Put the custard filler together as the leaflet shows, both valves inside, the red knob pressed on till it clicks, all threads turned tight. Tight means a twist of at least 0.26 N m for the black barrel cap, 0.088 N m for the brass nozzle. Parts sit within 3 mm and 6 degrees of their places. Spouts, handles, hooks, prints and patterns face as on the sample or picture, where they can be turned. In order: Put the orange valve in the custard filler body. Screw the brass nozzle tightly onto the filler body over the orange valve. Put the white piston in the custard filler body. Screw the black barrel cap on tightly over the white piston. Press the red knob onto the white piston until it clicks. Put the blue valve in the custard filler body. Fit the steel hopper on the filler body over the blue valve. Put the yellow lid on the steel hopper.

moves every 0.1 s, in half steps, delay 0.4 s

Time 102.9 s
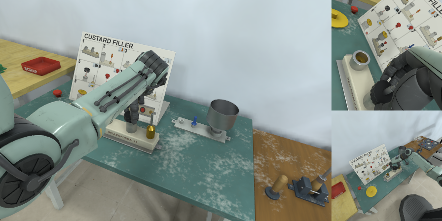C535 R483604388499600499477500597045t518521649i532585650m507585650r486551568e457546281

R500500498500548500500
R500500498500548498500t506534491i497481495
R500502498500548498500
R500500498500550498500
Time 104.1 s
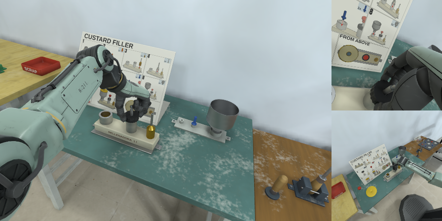C535 R483604387500600501582500557045t519522649i531586650m507585650r486552567e455546281

R498502500498586500500
R498500500498588500500
R498500500496576501500
R498500500496552501500
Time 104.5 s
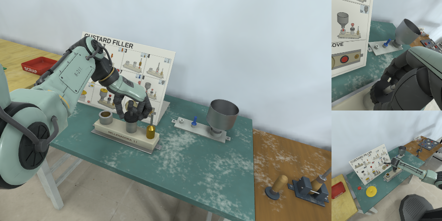C535 R483605387500600501600500504045t520522649i531586650m507585650r486552567e454543297

R498500500498528500500
R498500500498512500500
hold
hold
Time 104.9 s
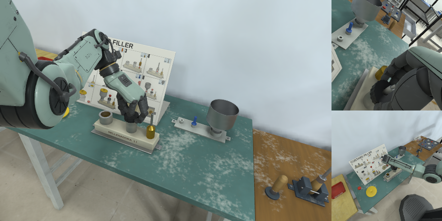C535 R483605387501600500585500447045t520522649i531586650m507585650r486552567e454538315

Rt501519497i499489498m500491498
R498500500500498500500t500502500i500499500m500499500
R498500500500494500500t500499500i500501500m500501500
R498496502500490500500
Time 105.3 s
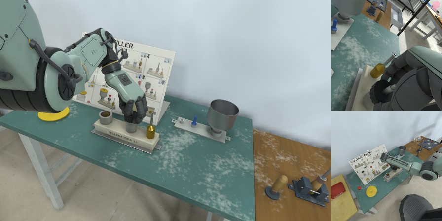C535 R483605387501600500580499440045t520522649i531586650m507585650r486552567e455537317

R500490502500480500500t500499500
R500486500500466500500i500500499m500500499
R500490500500442500500t500496499i500503499m500503499
R500496500500422502500t499495500i499508500m500508500r500498505
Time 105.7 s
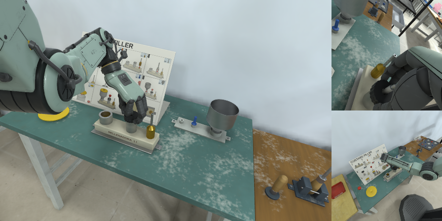C535 R483604387500600500582499443049t520520649i531589651m507588650r486552567e454537316

R500500500502416500500t499498500i500506500m501508500r500499506
R500500500502416500500i500502500m501504500r500499507
R500500498502420500500r500499506
R502500500502426500500t500501500m500499500r500499505
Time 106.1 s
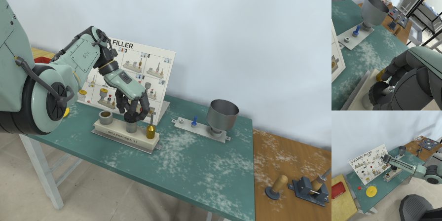C535 R483602387499600499598500482056t520517648i531593650m507592650r487551569e454542303

R502502500502430500500r500499504
R500502500502436500500
R500500500502442500500
R500500500502446500500
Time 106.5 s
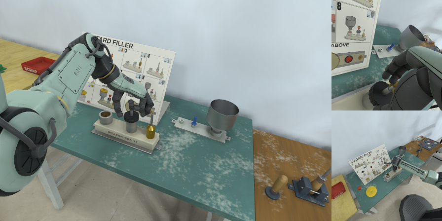C535 R483602387500600499590500543060t519517649i531595650m508596650r487549577e455545285

R500502498500448502500
R500502500500450502500
R502500500500452500500
R502500500500452500500
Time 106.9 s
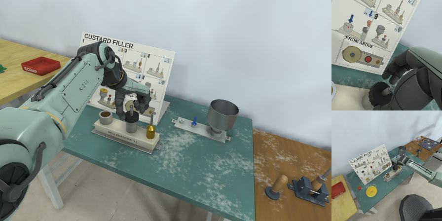C535 R483602388501600500565500576059t520517649i531595650m508595650r487548579e455546277

R500500500500450502500
R500500500500450500500
R500500500500448500500
R500500500500448500500
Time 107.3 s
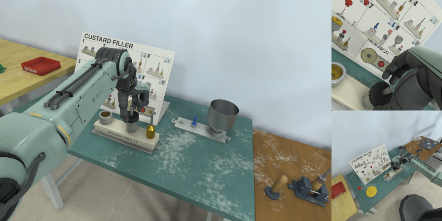C535 R483602387501600500532500595059t520517649i531595650m508595650r487548579e455546274

R500500500500446500500
R500502500500440500500
R502500500498438500500
R502500502498434500500
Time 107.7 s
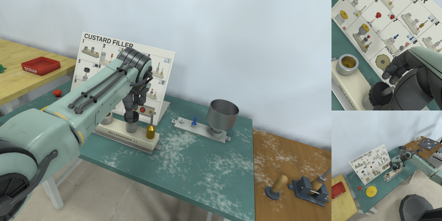C535 R483602388500600500492500600059t520517649i531595650m508595650r487548579e456546278

R500500500498426500500
R500500500498420500500
R500500500498414500500
R500500500498410500500
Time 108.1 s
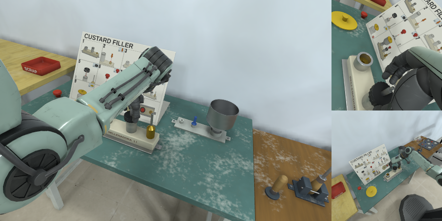C535 R483602388501600500443500582059t520517649i531595650m508595650r487548579e463544290

R500500500498408500500
R500500500496410501500t500501500i500499500m500499500
R498506500496428501500t500505500i500495500m500495500
R498510498498452498500
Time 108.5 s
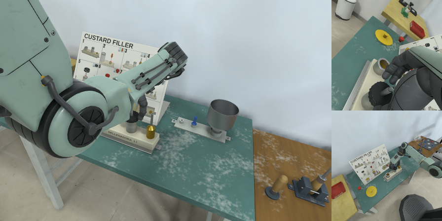C535 R483602387501600501405500530059t520517649i531595650m508595650r487548579e472539307

R499510496498470498500t500505500i500495500m500495500
R500508498498482500500t500499500i500495500m500495500
Ri500495500m500495500
R498502500500498498500t500501500i499500500m501500500
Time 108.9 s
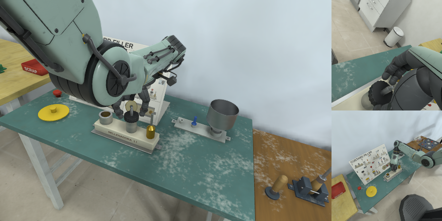C535 R482604388500600501403500476053t520519649i531591650m508591650r487548579e476531322

Rt501513498i499496499m500497499r500500499
R500500500500500500500t502526495i499490498m500491497r500500496
Rt502535491i499485496m499486495
R500500500500506500500i499485497r500500496
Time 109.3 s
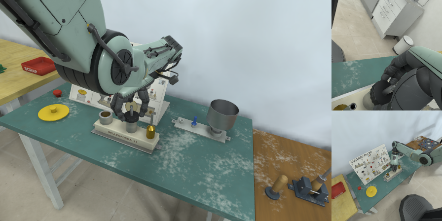C535 R482604387500600500405500468050t520518649i531587650m508587650r487548579e476530325

R500500498500514500500t503534491i498483496m499485495r500500497
R498500498500528500500t504533492r500500497
R498500500500546500500r500501497
R500500500500568500500r500501497
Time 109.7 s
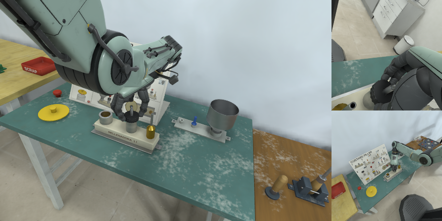C535 R483605387500600500405500470045t519522648i531587650m508586649r487549575e477530325

R500500500500586500500
R500500500502594500500t504534491m500486496r500501497
R500500500502592500500
R500500498502588500500
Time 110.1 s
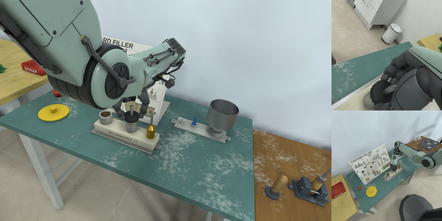C535 R483605388500600499400500504045t519522648i531586650m507586649r487549571e475535316

R500500498502582500500r500501499
R498500500502576500500
R498500500502570500500
R500500500502562498500
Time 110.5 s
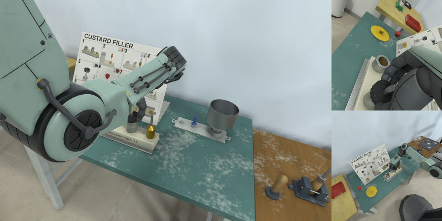C535 R483605388500600499426500568045t518522648i531587650m508586649r487550568e467543296

R498500500500556498500
R498500500500556500500
R500500500502554500500
R500500500502550498500
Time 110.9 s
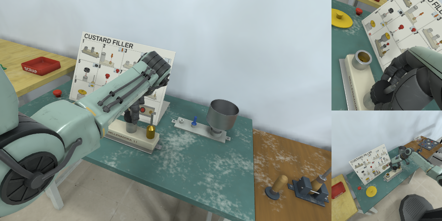C535 R483605388499600500466500594045t518522648i531587650m508586649r487551568e460545286

R498500500500548498500t506534491m500485495
R498500500500548498500
R498500500500548500500
R498500500500548500500
